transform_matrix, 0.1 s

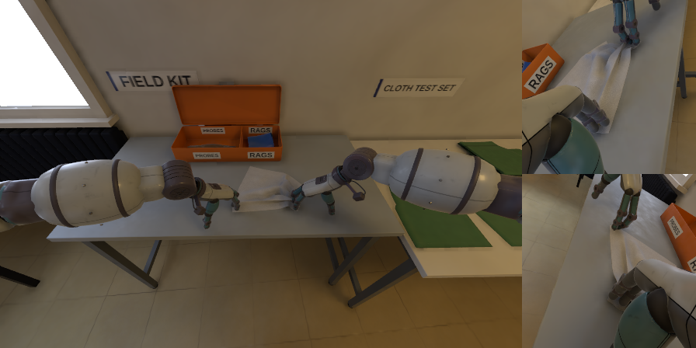R 611 -200 848, -4 -11 -99, 30 95 -12, 111, tips 21 -8 153, 30 123 154, 6 124 154. L 581 145 849, -10 9 -99, -71 70 13, 109, tips 22 7 153, 30 -123 155, 5 -124 155. Base. Head 0 45. Camera 195 0 1448, 71 0 -71, 0 -100 0
right matrix: -0.952 0.303 -0.043 0.611 0.306 0.946 -0.108 -0.200 0.007 -0.116 -0.993 0.848; gripper: 0.111; thumb: 0.021 -0.008 0.153; index: 0.030 0.123 0.154; middle: 0.006 0.124 0.154
left matrix: -0.702 -0.705 -0.097 0.581 -0.712 0.697 0.089 0.145 0.005 0.131 -0.991 0.849; gripper: 0.109; thumb: 0.022 0.007 0.153; index: 0.030 -0.123 0.155; middle: 0.005 -0.124 0.155
base: 0.000 0.000 0.000
head: 0.001 0.786

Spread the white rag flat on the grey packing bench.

right thumb: 0.021 -0.007 0.153; index: 0.030 0.123 0.155; middle: 0.006 0.123 0.154
left matrix: -0.700 -0.705 -0.111 0.580 -0.714 0.694 0.097 0.146 0.009 0.147 -0.989 0.846; gripper: 0.107; middle: 0.005 -0.120 0.156
